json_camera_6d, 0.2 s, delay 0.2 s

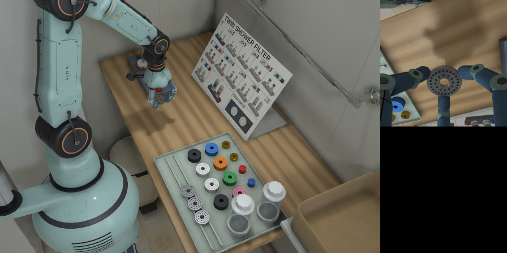R -110 -96 1373, 0 67 75, 39 -69 61, 42, tips 0 -29 146, 26 15 146, -24 14 146. Base. Camera 1950, 1 -66 -75
{"arm": {"position": [-0.110, -0.096, 1.373], "rotation": [-0.920, -0.294, 0.259, 0.392, -0.685, 0.614], "gripper": 0.042, "thumb": [0.000, -0.029, 0.146], "index": [0.026, 0.015, 0.146], "middle": [-0.024, 0.014, 0.146]}, "base": [0.000, 0.000, 0.000]}

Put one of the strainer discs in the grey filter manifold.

{"arm": {"position": [-0.138, -0.191, 1.398], "rotation": [-0.958, -0.219, 0.186, 0.287, -0.714, 0.638], "gripper": 0.028, "thumb": [0.000, -0.018, 0.142], "index": [0.012, 0.007, 0.141], "middle": [-0.011, 0.006, 0.141]}, "base": [0.000, 0.000, 0.000]}
